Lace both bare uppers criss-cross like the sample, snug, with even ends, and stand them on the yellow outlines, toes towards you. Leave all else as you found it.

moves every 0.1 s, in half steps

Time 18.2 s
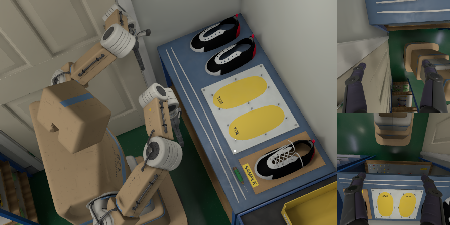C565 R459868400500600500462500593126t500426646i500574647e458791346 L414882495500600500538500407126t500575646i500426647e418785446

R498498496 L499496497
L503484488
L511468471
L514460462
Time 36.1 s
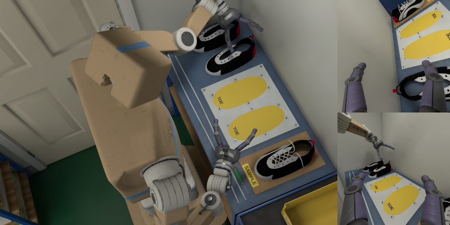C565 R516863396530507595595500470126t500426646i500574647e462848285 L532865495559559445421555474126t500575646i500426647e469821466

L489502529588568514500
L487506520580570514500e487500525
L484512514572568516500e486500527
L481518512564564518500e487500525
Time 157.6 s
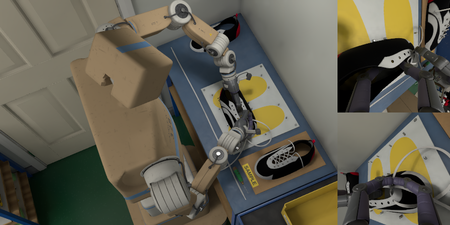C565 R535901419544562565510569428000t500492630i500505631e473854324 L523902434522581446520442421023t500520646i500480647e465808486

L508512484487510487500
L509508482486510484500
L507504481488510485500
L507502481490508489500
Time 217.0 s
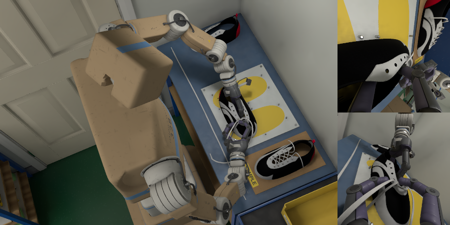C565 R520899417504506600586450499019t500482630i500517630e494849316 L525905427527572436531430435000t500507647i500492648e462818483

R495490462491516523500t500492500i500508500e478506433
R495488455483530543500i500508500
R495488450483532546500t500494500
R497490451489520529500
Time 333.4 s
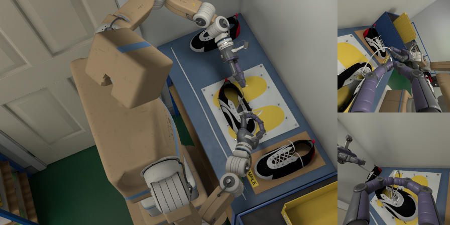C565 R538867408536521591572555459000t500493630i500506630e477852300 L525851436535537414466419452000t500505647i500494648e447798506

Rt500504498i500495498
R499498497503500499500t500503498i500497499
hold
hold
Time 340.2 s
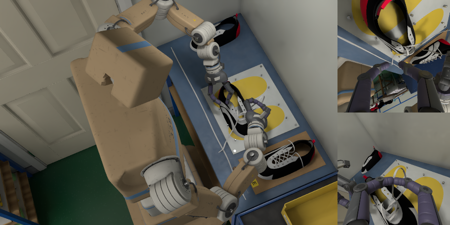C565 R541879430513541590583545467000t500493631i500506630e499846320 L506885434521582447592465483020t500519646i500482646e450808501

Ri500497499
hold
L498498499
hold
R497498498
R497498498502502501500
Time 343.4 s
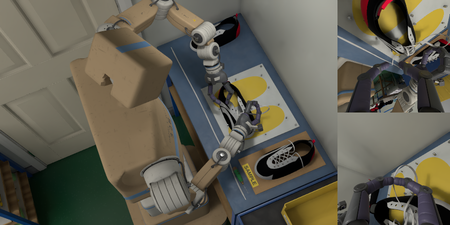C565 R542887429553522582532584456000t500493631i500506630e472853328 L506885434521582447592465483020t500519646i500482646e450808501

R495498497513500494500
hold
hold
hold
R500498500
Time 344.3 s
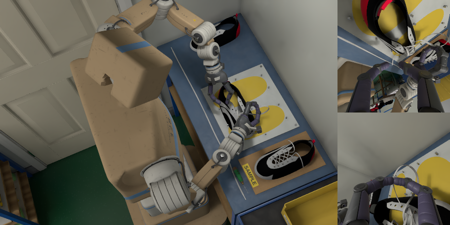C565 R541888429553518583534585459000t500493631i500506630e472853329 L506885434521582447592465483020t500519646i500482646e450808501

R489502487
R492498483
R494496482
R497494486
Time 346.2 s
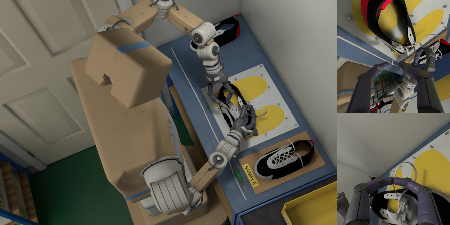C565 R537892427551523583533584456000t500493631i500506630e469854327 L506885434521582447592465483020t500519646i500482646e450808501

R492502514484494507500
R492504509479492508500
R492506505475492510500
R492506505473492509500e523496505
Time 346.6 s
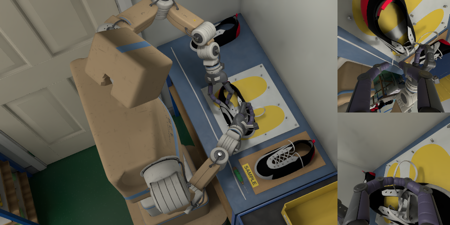C565 R535894430545538580530578446000t500493631i500506630e470853328 L506885434521582447592465483020t500519646i500482646e450808501

R492510502475490510500e526496507
R492514498475490510500e524496510
R495508497484494507500e515498509
R497502498493498503500
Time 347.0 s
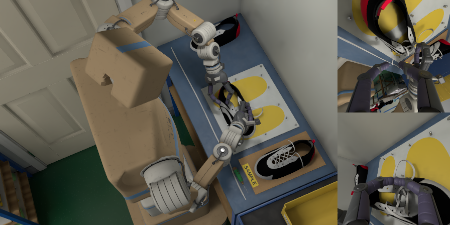C565 R534897430539552576529572437000t500493631i500506630e474853329 L506885434521582447592465483020t500519646i500482646e450808501

R498498499
hold
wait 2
L507498493521522485500
L516498486544546471500e552470476
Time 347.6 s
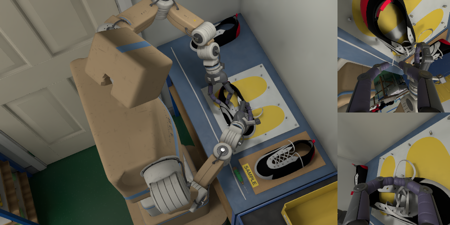C565 R534897430538552576529572436000t500493631i500506630e474853330 L506886435521583448592465481020t500519646i500482646e451807500

L524496480561566458500
L523496481568572455500
L519496484559562461500
L512496488543544472500
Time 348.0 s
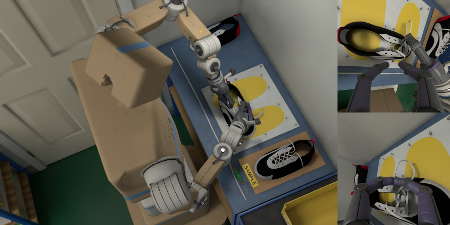C565 R534897430538552576529572436000t500493631i500506630e474853330 L512886432531592476554462425020t500519646i500482646e464801492

L506496494524524484500
hold
L498498499
hold
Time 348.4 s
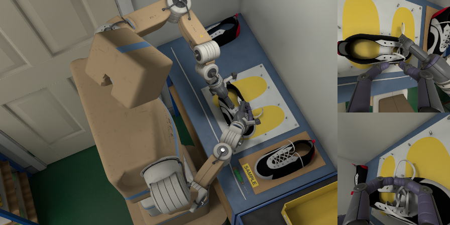C565 R534897430538552576529572436000t500493631i500506630e474853330 L513886431535592482543467416020t500519646i500482646e466800489

hold
hold
L508502517499512509500
L521508539496524518500
L528516550489532522500
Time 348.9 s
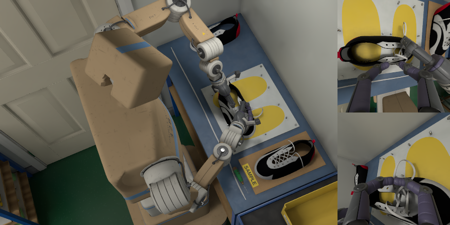C565 R534897430538552576529572436000t500493631i500506630e474853330 L515887435528594479538469413020t500519646i500482646e466799490

L527522547486532519500
L517516529490520513500
hold
hold
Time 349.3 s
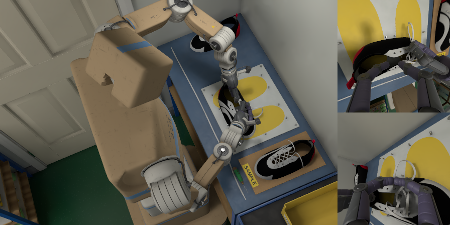C565 R534897430538552576529572436000t500493631i500506630e474853330 L519890441515594469528466410020t500519646i500482646e467798489

L497496498500500500500
L498498499
hold
hold
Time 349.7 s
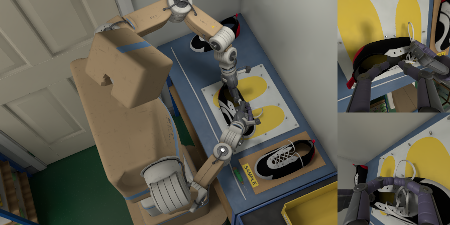C565 R534897430538552576529572436000t500493631i500506630e474853330 L518890441514594469528466410020t500519646i500482646e467798489

hold
L499510497500502500500
L499522497497502501500
L500534496496502502500
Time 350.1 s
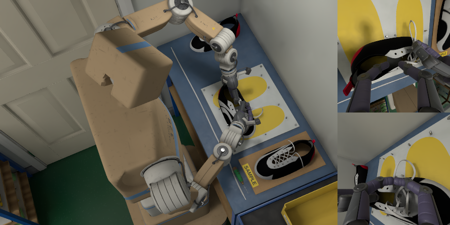C565 R534897430538552576529572436000t500493631i500506630e474853330 L519894441514594467528465411020t500519646i500482646e468800488

L500536496493504503500
L501534494491504499500
L504526490487504494500
L504518486482506491500
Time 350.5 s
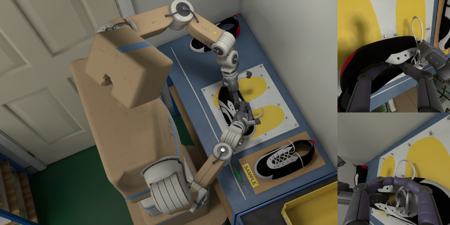C565 R534897430538552576529572436000t500493631i500506630e474853330 L520901439513591460524458413020t500519646i500482646e468805485

L505512484478506486500
L506508483475506483500
L506506483475506483500
L506504483481506486500
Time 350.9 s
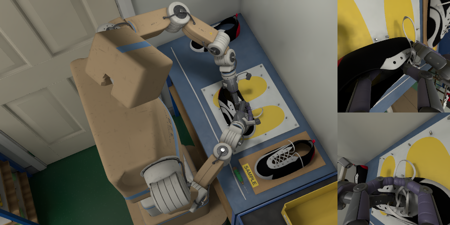C565 R534897430538552576529572436000t500493631i500506630e474853330 L521903436520581444515441420020t500519646i500482646e464811486

L506502483486504489500
L506502483493502493500
L504502482
L503504483498500499500
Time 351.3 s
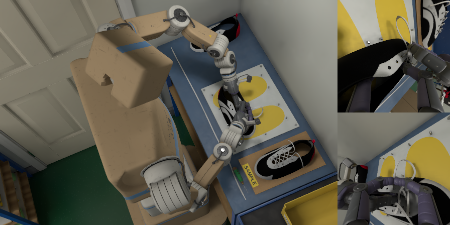C565 R534897430538552576529572436000t500493631i500506630e474853330 L523904432522577440512437423020t500519646i500482646e463814485

L503502488
L501500494500500496500
L499498497502498492500
hold
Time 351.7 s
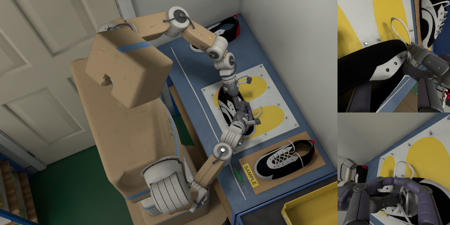C565 R534897430538552576529572436000t500493631i500506630e474853330 L523904431525577441510437423020t500519646i500482646e463815485

hold
hold
Lt500494500i500505500
hold
Lt500494500
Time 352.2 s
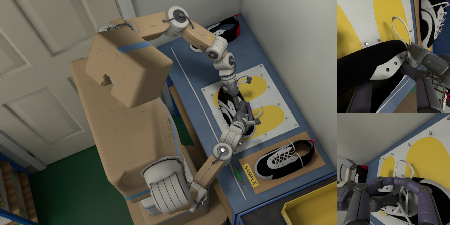C565 R534897430538552576529572436000t500493631i500506630e474853330 L523904431525577441510437423011t500514646i500486646e462815485

Lt500494500i500505500
Lt500494500i500505500
Lt500494500i500505500
Lt500494500i500505500
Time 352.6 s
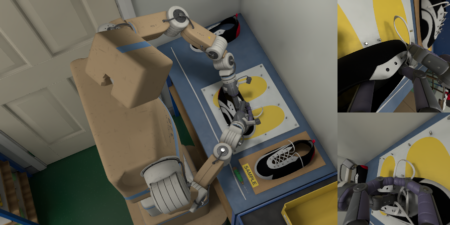C565 R534897430538552576529572436000t500493631i500506630e474853330 L523904431525577441510437423000t500507646i500490647e462815485

Lt500494500i500505500
Lt500494500i500506500
Lt500495499i500507499
Li500505498
Lt500491496i500511495
Lt500487494i500516492
Lt500486493i500519491
Li500519491
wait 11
Rt500501498i500498498
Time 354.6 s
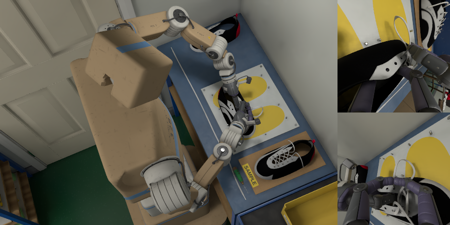C565 R534897430538552576529572436000t500493631i500506630e474853330 L523904431525577441510437423000t500503647i500492648e462815485

Rt500496499i500503500
Rt500490499i500509500
Rt500489502i500511501
Rt500492501
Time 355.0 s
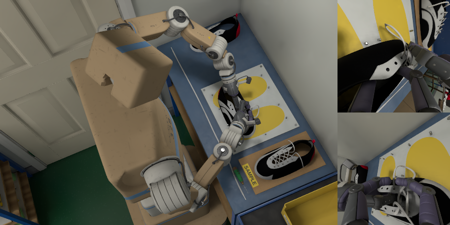C565 R534897430539552576529572436012t500485630i500513630e474853330 L523904431525577441510437423000t500503647i500492648e462815485

Rt500497500
Rt500499499
Ri500501500
hold
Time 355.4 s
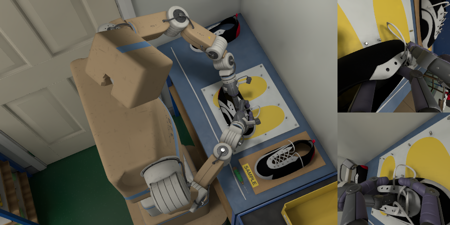C565 R534897430538552576529572436019t500482630i500517631e474853330 L523904431525577441510437423000t500503647i500492648e462815485

hold
R498496496
R498492496
R496486491
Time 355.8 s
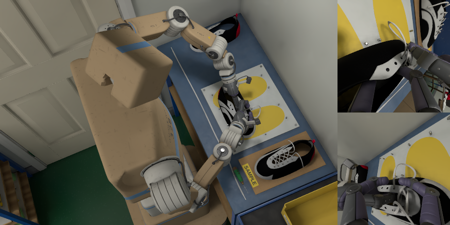C565 R534896430538552576529572436020t500481630i500518631e474853329 L523904431525577441510437423000t500503647i500492648e462815485

R494478482
R492474471497496493500t500493500i500507500
R490472459493486481500
R491476453489476465500
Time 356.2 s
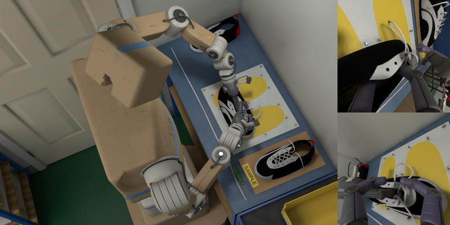C565 R533892425538552576535568436029t500476630i500522631e472854323 L523904431525577441510437423000t500503647i500492648e462815485

R493486451486468454500
R495504455482462445500
R496528460479454435500
R499542471479456435500e546488460
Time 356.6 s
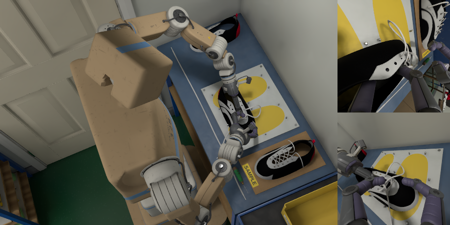C565 R531893416537548579573539443034t500474630i500525631e477854310 L523904431525577441510437423000t500503647i500492648e462815485

R500544481483464447500
R500540496489476465500
R500528512
R500514519
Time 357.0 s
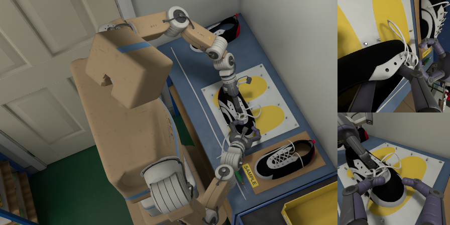C565 R532901415534546582589512456034t500474630i500525631e482852309 L523904431525577441510437423000t500503647i500492648e462815485

R501504510500500500500
hold
R498496499
hold
hold
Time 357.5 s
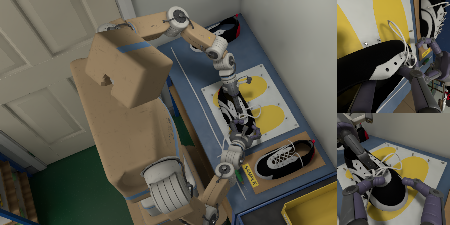C565 R532902416534546582589512456034t500474630i500525631e483852311 L523904431525577441510437423000t500503647i500492648e462815485

R498498499
hold
R498500499
R498502499
hold
R499500497
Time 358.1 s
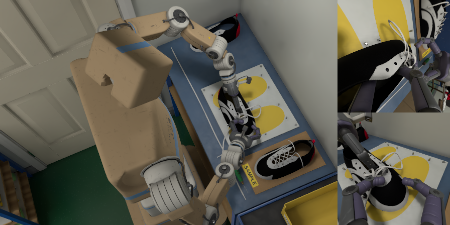C565 R532903416534546582589512456034t500474630i500525631e483852311 L523904431525577441510437423000t500503647i500492648e462815485

hold
hold
R498498499
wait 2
R498500499
R498502499
R498502499
